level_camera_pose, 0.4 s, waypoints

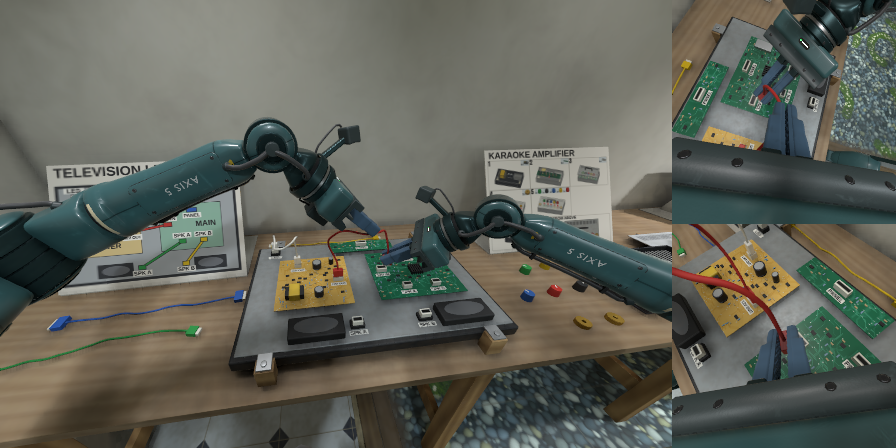R 112 305 379, -70 65 31, 36 -6 93, 9. L 60 203 335, 69 70 18, 26 0 -97, 1. Base. Camera 411, 0 51 86, 100 0 0
R528576345430565531536494593009 L515551334569570518526500403001 B500500500

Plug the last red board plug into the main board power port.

R528577344424565507508498600000 L515551334569570518526500403000
